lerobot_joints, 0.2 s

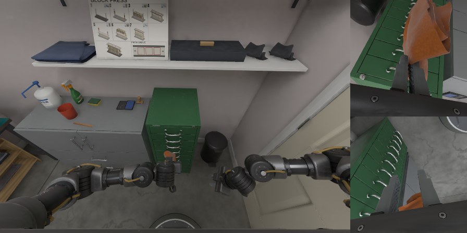R joints 51 47 -104 122 -34 -49 65, 344 -194 910, 26 26 -93, -93 34 -16, 30. L joints 33 18 -85 108 -7 -86 93, 427 20 935, 57 -8 -82, 3 100 -8, 5. Torso joints 942. Base. Head 0 48. Camera 134 0 1636, 67 0 -75, 0 -100 0
{"right_j1.pos": 51.0, "right_j2.pos": 46.5, "right_j3.pos": -104.0, "right_j4.pos": 122.3, "right_j5.pos": -34.0, "right_j6.pos": -49.5, "right_j7.pos": 64.6, "right_grip.pos": 27, "left_j1.pos": 33.3, "left_j2.pos": 17.8, "left_j3.pos": -84.8, "left_j4.pos": 108.4, "left_j5.pos": -6.6, "left_j6.pos": -85.6, "left_j7.pos": 93.1, "left_grip.pos": 4, "t1.pos": 942.3, "forward.pos": 0.0, "left.pos": 0.0, "turn_left.pos": 0.0, "pan.pos": 0.1, "tilt.pos": 48.0}

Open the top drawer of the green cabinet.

{"right_j1.pos": 51.2, "right_j2.pos": 46.4, "right_j3.pos": -103.9, "right_j4.pos": 121.8, "right_j5.pos": -34.2, "right_j6.pos": -48.9, "right_j7.pos": 64.7, "right_grip.pos": 27, "left_j1.pos": 32.9, "left_j2.pos": 17.8, "left_j3.pos": -84.1, "left_j4.pos": 107.9, "left_j5.pos": -6.8, "left_j6.pos": -85.2, "left_j7.pos": 92.5, "left_grip.pos": 6, "t1.pos": 942.4, "forward.pos": -0.5, "left.pos": 0.0, "turn_left.pos": 0.0, "pan.pos": 0.1, "tilt.pos": 48.1}
